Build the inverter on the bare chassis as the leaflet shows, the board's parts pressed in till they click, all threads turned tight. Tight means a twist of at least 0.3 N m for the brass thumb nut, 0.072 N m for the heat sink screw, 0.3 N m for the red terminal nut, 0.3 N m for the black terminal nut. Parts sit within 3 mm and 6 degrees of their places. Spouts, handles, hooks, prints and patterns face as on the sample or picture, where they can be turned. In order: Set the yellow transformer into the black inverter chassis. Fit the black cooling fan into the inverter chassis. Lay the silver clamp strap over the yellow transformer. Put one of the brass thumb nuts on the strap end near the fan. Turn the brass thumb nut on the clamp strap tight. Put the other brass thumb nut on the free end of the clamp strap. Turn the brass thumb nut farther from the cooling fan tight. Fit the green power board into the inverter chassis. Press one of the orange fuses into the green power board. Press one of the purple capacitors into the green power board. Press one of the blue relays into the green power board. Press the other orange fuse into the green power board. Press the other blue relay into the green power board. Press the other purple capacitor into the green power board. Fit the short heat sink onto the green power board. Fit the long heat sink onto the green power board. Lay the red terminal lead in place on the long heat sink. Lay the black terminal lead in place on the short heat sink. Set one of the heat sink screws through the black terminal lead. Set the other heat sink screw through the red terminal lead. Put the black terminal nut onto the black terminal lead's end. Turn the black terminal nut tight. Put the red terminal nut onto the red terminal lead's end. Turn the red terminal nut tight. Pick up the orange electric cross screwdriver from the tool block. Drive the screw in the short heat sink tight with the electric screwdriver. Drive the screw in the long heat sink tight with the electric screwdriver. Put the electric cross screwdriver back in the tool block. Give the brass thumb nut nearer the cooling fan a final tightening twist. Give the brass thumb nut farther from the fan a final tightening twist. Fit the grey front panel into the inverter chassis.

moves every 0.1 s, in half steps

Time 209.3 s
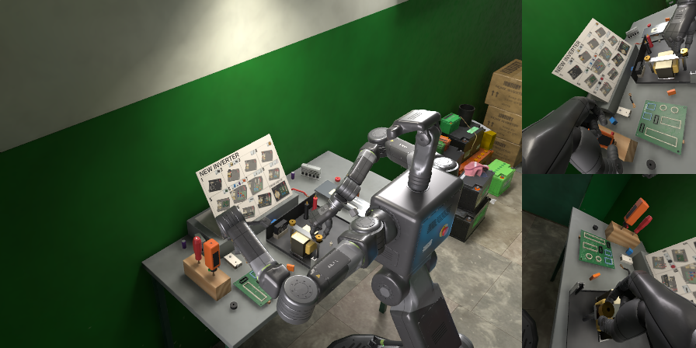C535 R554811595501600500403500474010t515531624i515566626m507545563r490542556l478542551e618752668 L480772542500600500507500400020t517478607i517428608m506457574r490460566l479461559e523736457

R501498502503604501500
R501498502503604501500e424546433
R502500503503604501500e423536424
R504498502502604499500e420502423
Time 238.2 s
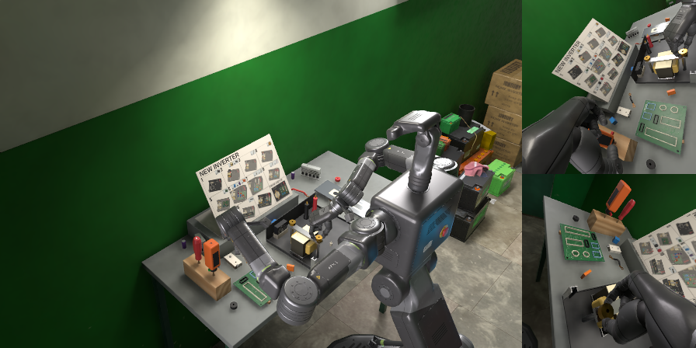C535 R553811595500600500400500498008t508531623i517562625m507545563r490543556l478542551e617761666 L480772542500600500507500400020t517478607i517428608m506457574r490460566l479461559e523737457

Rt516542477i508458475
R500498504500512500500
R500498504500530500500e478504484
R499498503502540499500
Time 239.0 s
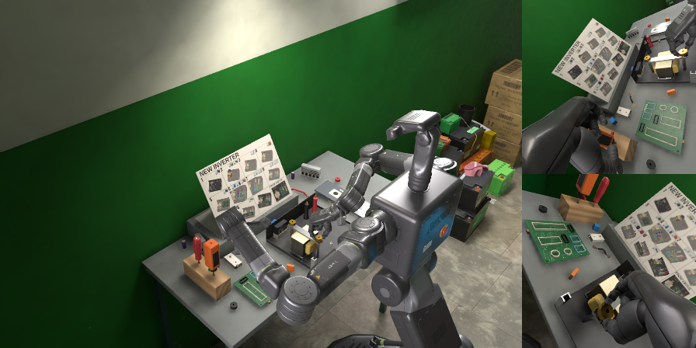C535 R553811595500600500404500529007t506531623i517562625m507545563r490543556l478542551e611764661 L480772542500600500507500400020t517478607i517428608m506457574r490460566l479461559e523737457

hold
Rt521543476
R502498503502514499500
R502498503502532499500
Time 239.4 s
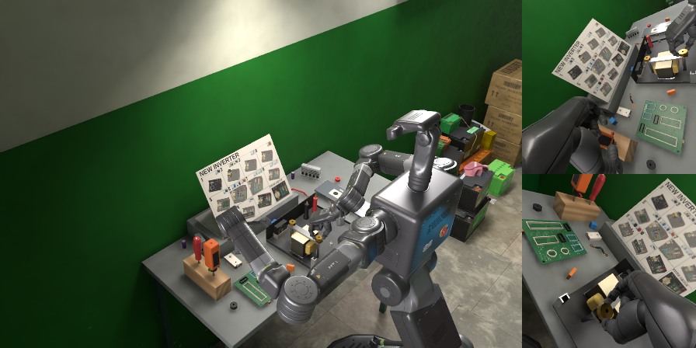C535 R553811596500600500406500535008t508531623i517563625m507545563r490543556l478542551e610765660 L480772542500600500507500400020t517478607i517428608m506457574r490460566l479461559e523737457

R501498502502530499500t521543475
R501498502500516500500
hold
Ri508460477
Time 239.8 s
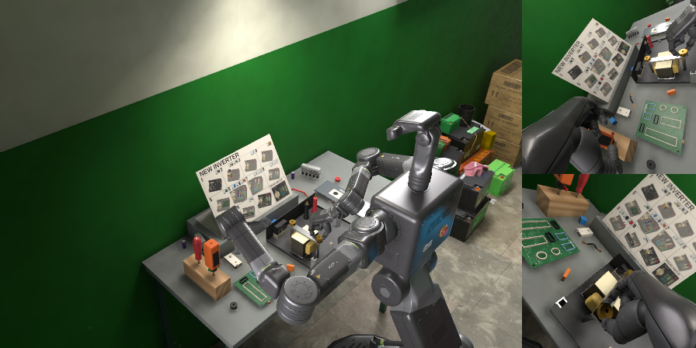C535 R553811596500600500410500544008t508531623i517562625m507545563r490543556l478542551e608767658 L480772542500600500507500400020t517478607i517428608m506457574r490460566l479461559e523737457

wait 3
R499498503
hold
hold
R499498503500510500500
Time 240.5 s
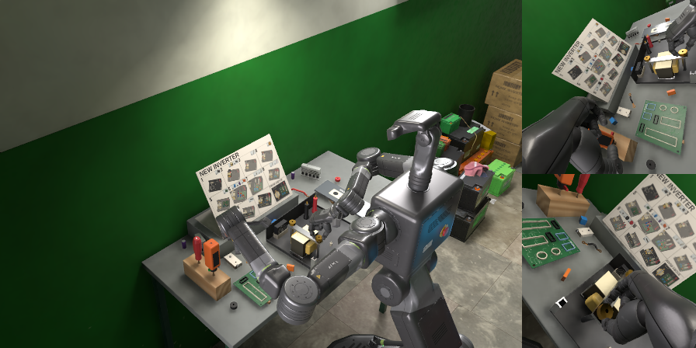C535 R553811596500600500410500545008t508531623i517562625m507545563r490543556l478542551e608766658 L480772542500600500507500400020t517478607i517428608m506457574r490460566l479461559e523737457

R499496503500518500500
hold
hold
Rt508542478i509461476
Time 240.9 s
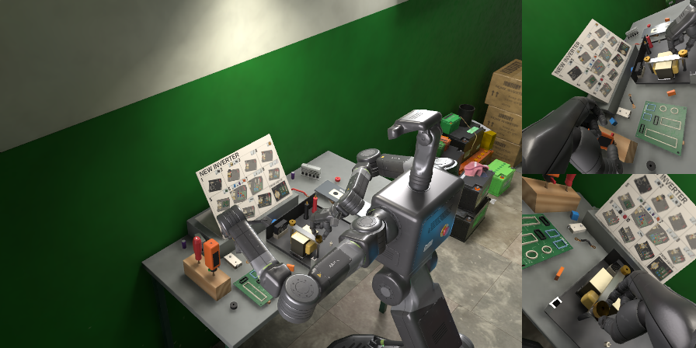C535 R554811598501600501414500551006t515531623i516560624m507545563r490543556l478542551e607767657 L480772543500600500507500400020t517478607i517428608m506457574r490460566l479461559e523737457

hold
R499498498500500500500
hold
Rt511537479i509461476
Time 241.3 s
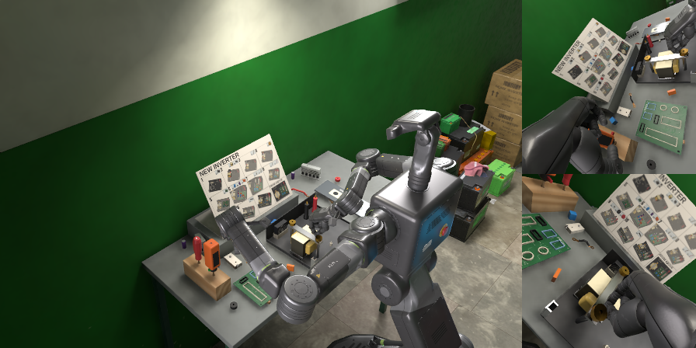C535 R553811599500600502415499552000t510551616i517553622m507545563r490543556l478542551e607767657 L479772542500600500507500400020t517478607i517428608m506457574r490460566l479461559e523737457

R507498488t510521488
Ri507468479
Rt510518490i507469479
Rt510519488i507468478
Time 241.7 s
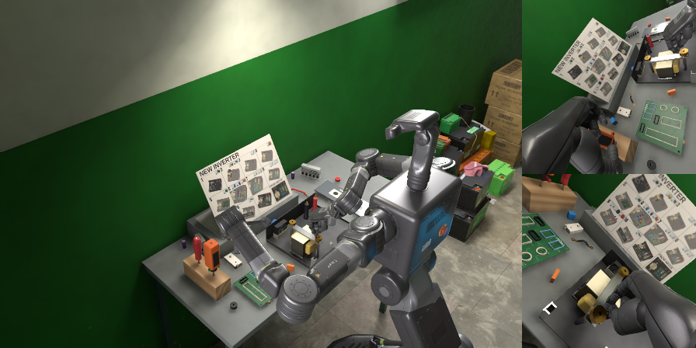C535 R552811600500600502415499552000t509555615i518550622m507545563r490543556l478542551e607767657 L479772543500600500507500400020t517478607i517428608m506457574r490460566l479461559e523736457

Rt510519487i508467478
Rt509517488i508468479
Rt507503497i505482491m500500502r500499502l500500502
Rt504481505i501507502m500498507r500499504l501499503
Rt501469506i500521504r500498509l500499506
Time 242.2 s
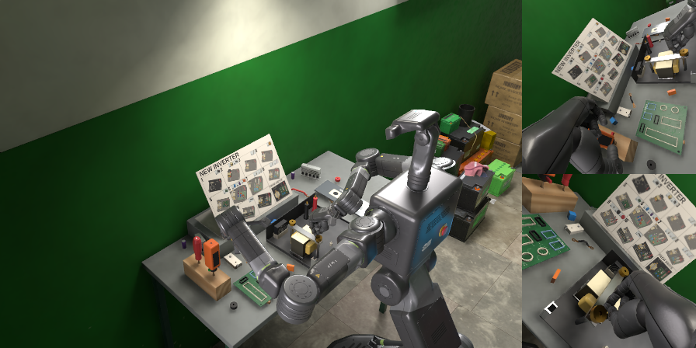C535 R552811599500600502415499552000t509548617i517554624m507544567r490542559l478541553e607767657 L479772543500600500507500400020t517478607i517428608m506457574r490460566l479461559e523736457

Rt502471506i500523504l500499504
Rt504472506m499500506
Rt508474506i499505500r500500502l501500502
Rt508489503i499499499
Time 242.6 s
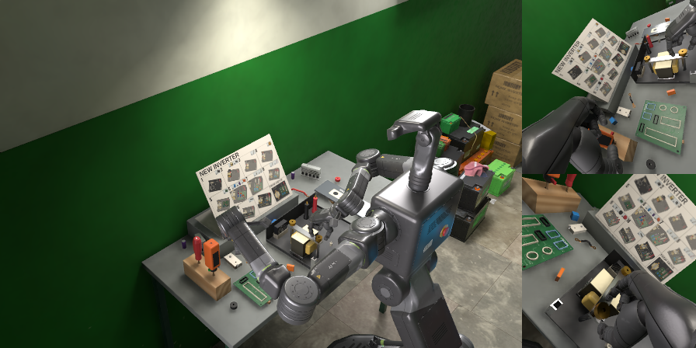C535 R553811597501600501414500551026t513518623i516573627m506543574r490541565l478540557e607767657 L480772542500600500507500400020t517478607i517428608m506457574r490460566l479461559e523737457

Rt503501501m500500501
Rt500506500i499498499l500500501
Rt499506500
Rl500499501
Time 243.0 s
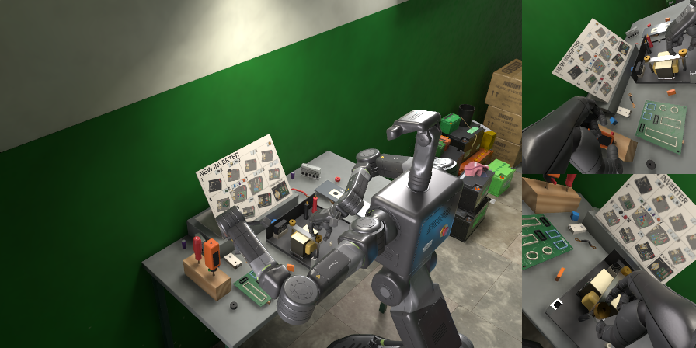C535 R553811597501600501414500551020t515522624i515571626m506543574r490541566l478540559e607767657 L480772542500600500507500400020t517478607i517428608m506457574r490460566l479461559e523737457

hold
hold
R500498496t500501500l501500501
R496498491500496500500i500496500l501500500
R498498494500488500500t500506500i500492499m500500498r500500498l501500499
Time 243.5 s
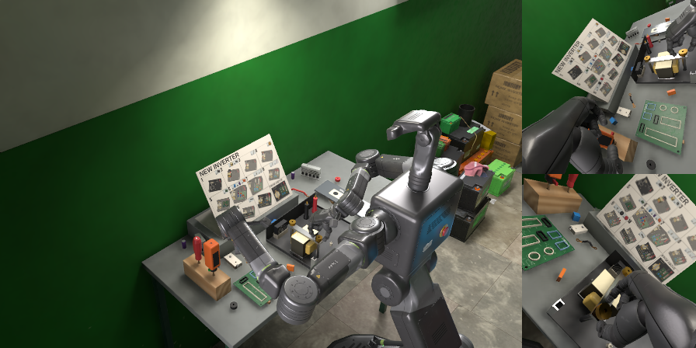C535 R553811597501600501414500551019t515523624i515571626m506543574r490541566l479539559e606768656 L480772542500600500507500400020t517478607i517428608m506457574r490460566l479461559e523737457

R502498499498476501500t500501500i499501500m500501500r500499500l500499500
R502498503498444501500t500500501m500500501r500500501l500500501
R502498503500416500500m500500501l500500501e553458554
R502498503500420500500
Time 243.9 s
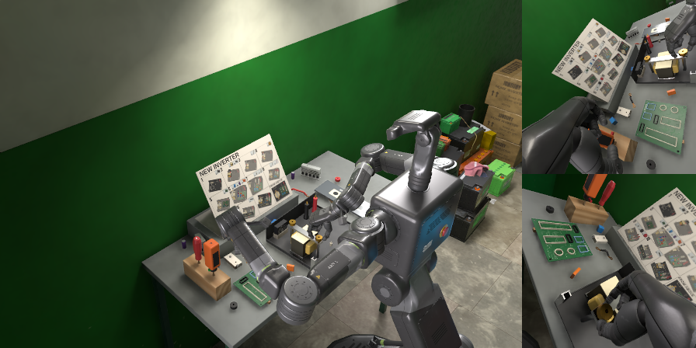C535 R553811596501600501401500514018t515524624i515570626m506544574r490540566l479539560e614763663 L480772542500600500507500400020t517478607i517428608m506457574r490460566l479461559e523736457

R501496502498438501500
R500496500498466501500
hold
hold
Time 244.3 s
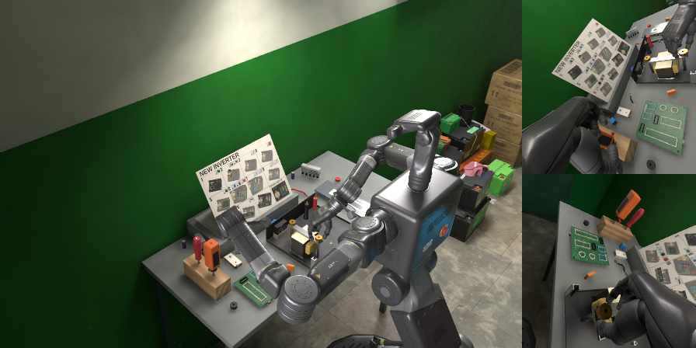C535 R553811596500600501401500485018t515524625i515571626m506544574r490540566l479539560e619759667 L480772542500600500507500400020t517478607i517428608m506457574r490460566l479461559e523736457

hold
hold
hold
R504500502
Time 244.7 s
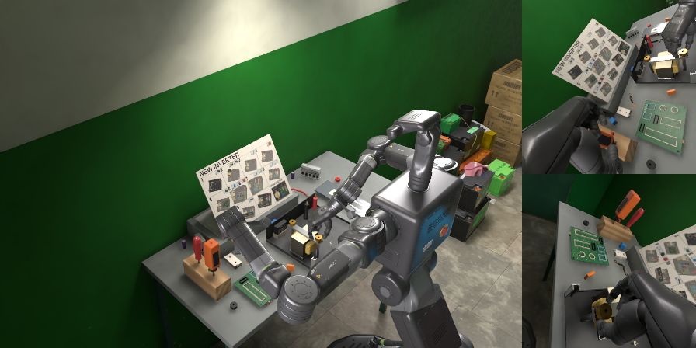C535 R553811596500600501401500485018t515524625i515571626m506544574r490540566l479539560e619759667 L480772542500600500507500400020t517478607i517428608m506457574r490460566l479461559e523736457

hold
R504500502
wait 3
R500498500
hold
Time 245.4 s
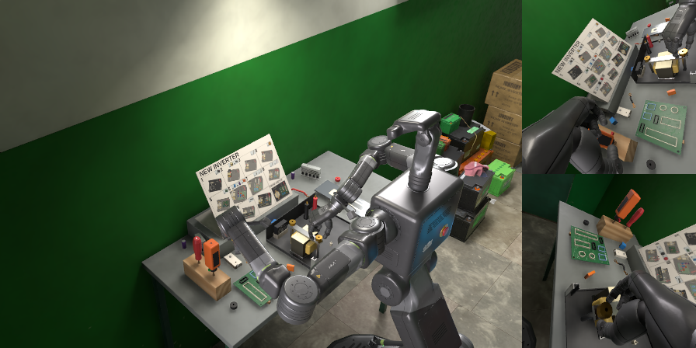C535 R553811596500600501401500485018t515524625i515571626m506544574r490540566l479539560e619759668 L480772542500600500507500400020t517478607i517428608m506457574r490460566l479461559e523736457

R502498499
hold
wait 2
Rt500506500i500493501
hold
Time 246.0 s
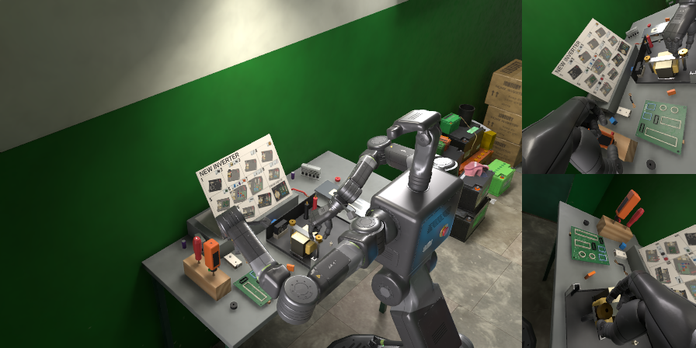C535 R553811596500600501401500485018t515524625i515571626m506544574r490540566l479539560e619759667 L480772542500600500507500400020t517478607i517428608m506457574r490460566l479461559e523736457

Rt500506500i501491500
Rt500500499i501489499
Rt502517495i504477493m500500499r500500498l500500499
R501500502t504534486i507462482m500500497r500500497l501500497
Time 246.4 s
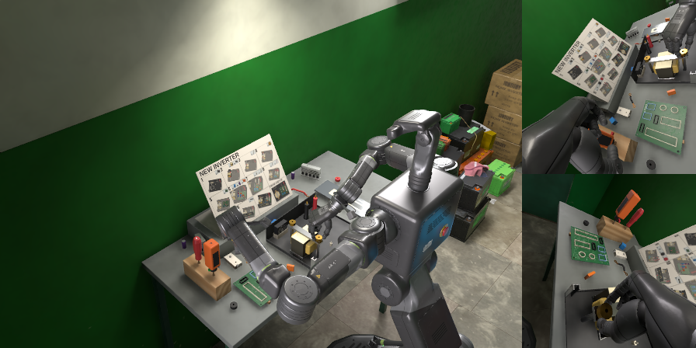C535 R553811596500600501401500485011t515527625i515563628m506544574r490541566l479539559e619759667 L480772542500600500507500400020t517478607i517428608m506457574r490460566l479461559e523736457

Rt506547475i511453469
R504498500499498498500i510454470m500500497r500500497l501501497
R504498500t505547475m500500497r500500497
R503498501500500500500i511452470m500500497l500500498
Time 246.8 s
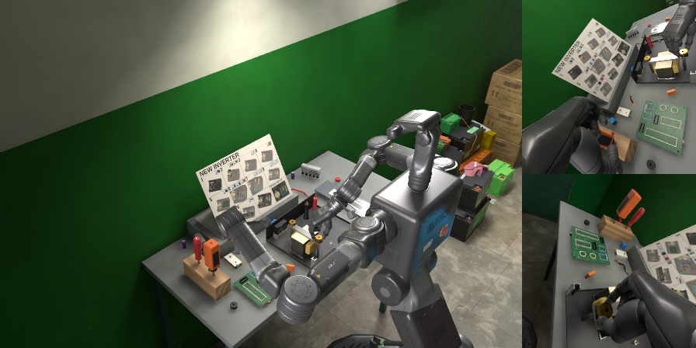C535 R553811596501600501401501485009t517530624i515563626m506544571r490540563l479540556e619759668 L480772542500600500507500400020t517478607i517428608m506457574r490460566l479461559e523736457

R500498500t504544477m500500497r500500497l500500498
hold
Rt504543477i511450469m500500497r500501497l500501498
R500498500500508500500
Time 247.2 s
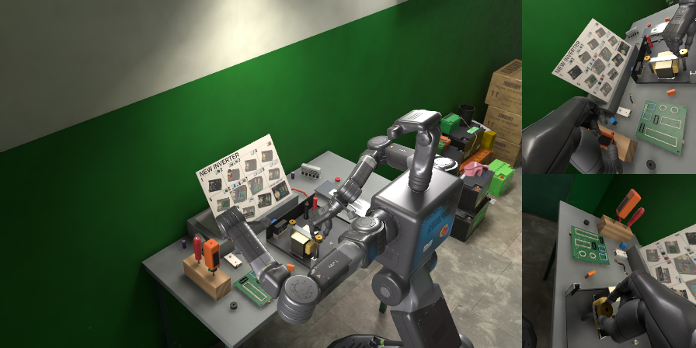C535 R553811596500600501401500486008t516530624i515564627m506544566r490541559l478540553e619759667 L480772542500600500507500400020t517478607i517428608m506457574r490460566l479461559e523736457

R500498500500526500500m500500497r500501498l500501498
R500498500500538500500e474514481
R500498500500542500500m500501498r500501498
R499498503500534500500 L501498502
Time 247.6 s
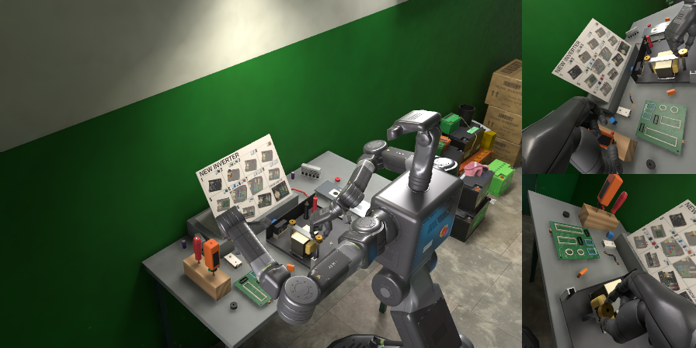C535 R553811595500600500401500512008t510531623i516564627m506545564r490542557l478541552e615762664 L480772542500600500507500400020t517478607i517428608m506457574r490460566l479461559e523737457

hold
Rt512543477m500500499r500501499l500501499
hold
hold
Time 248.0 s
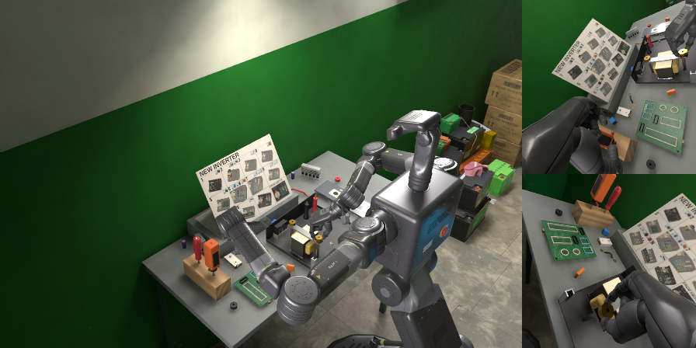C535 R553811595500600500401500516008t510531623i516564627m506545563r490543556l478542551e614763663 L480772542500600500507500400020t517478607i517428608m506457574r490460566l479461559e523737457

R500498504502518499500
R499498503502536499500
R499498503500544500500t513543477i510451469
R500496504500540500500
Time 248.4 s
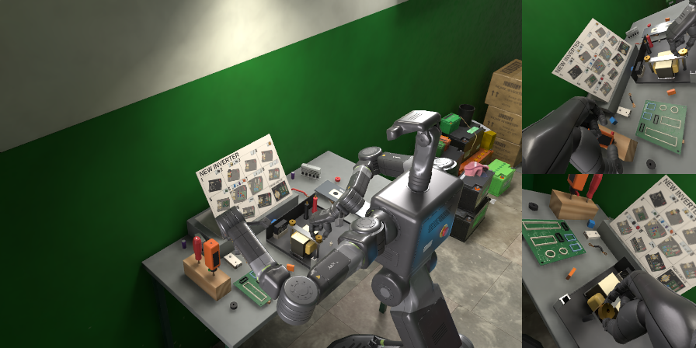C535 R553811595500600500408500539007t507532623i517563626m506545563r490543556l478542551e610766659 L480772542500600500507500400020t517478607i517428608m506457574r490460566l479461559e523737457

R500496504502524499500t518543477i510452470e478504481
R503498505502510499500
R503496505t520544476
hold
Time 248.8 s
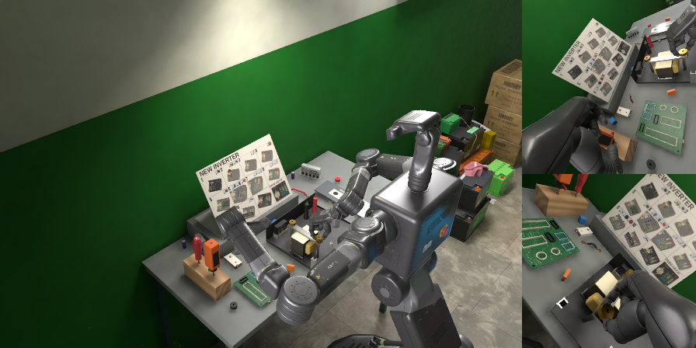C535 R553811595500600500411500546007t506532623i517562626m506545563r490543556l478542551e607767657 L480772542500600500507500400020t517478607i517428608m506457574r490460566l479461559e523737457

R502496503500504500500t521544476i510453471
R502496503500524500500
R502498503502540499500e466504469
R504498502502532499500t522544475
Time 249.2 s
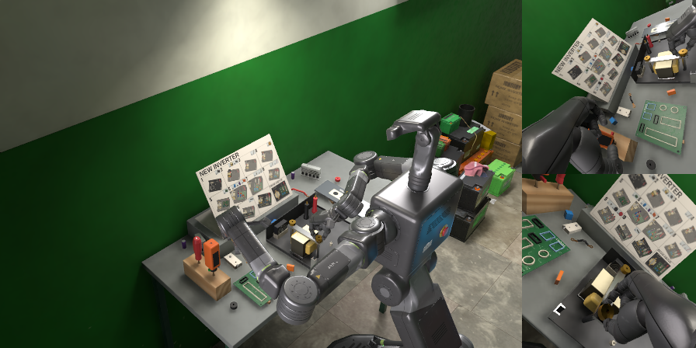C535 R553811595500600500420500560007t505532623i517562626m506545563r490543556l478542551e604768654 L480772542500600500507500400020t517478607i517428608m506457574r490460566l479461559e523737457

hold
Rt524544475
R497496495t521543475i512455473
R499498498500500500500t517541476
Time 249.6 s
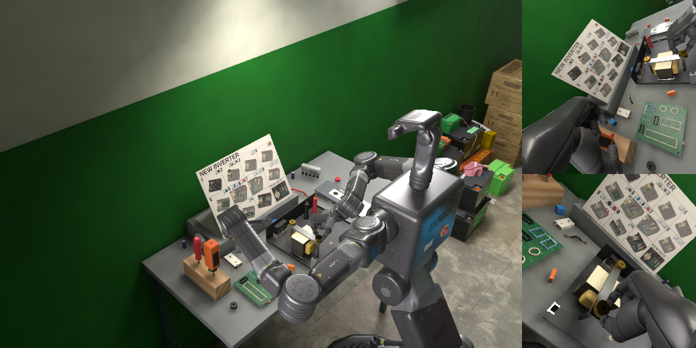C535 R554811597501600501423500563005t514533623i515561626m506545563r490543556l478542551e604768653 L480772543500600500507500400020t517478607i517428608m506457574r490460566l479461559e523737457

hold
Rt505539478i510457472
R486496490t500537478i507469477
Ri506475482
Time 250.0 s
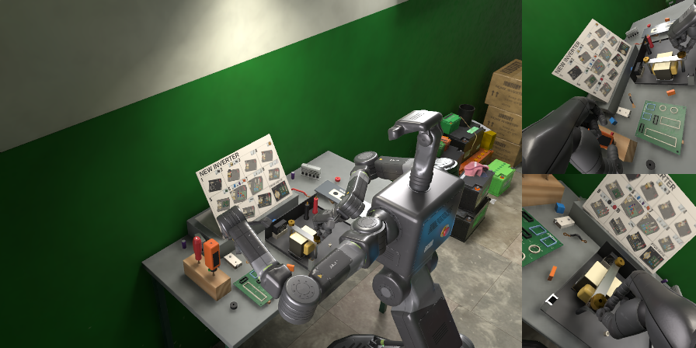C535 R556812597501600502423500563000t524540622i519540619m506545563r490543556l478542551e604769653 L480772542500600500507500400020t517478607i517428608m506457574r490460566l479461559e523737457

Rt498536479i506475481
Rt498536478i506474480
hold
Rt499532480i505476481
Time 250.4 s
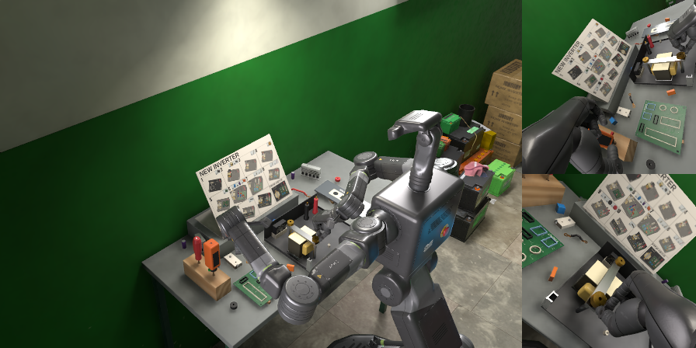C535 R555812597501600502423500563000t527542621i519539620m506545563r490543556l478542551e604769653 L480772542500600500507500400020t517478607i517428608m506457574r490460566l479461559e523737457

Rt497518490i501492493m500499504r500499502l500499501
Rt492493500i496518504m500500507r500498506l501498505
Rt490478503i494533507m500499510r500498509l501497507
Ri493531507l501498507
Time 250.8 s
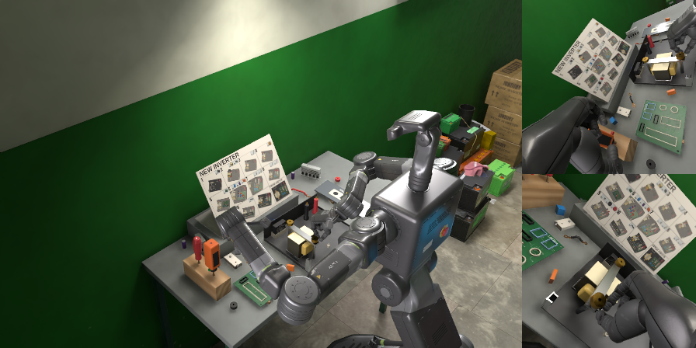C535 R554811597501600502423499564000t523535622i517553623m506544570r490541561l479540555e604769653 L480772542500600500507500400020t517478607i517428608m506457574r490460566l479461559e523737457

Rt494485502i495523503m500499504r500500504
Rt497495500i498508500m500500502r500500502
Rt498500500i499502499l500500501
Ri499499500
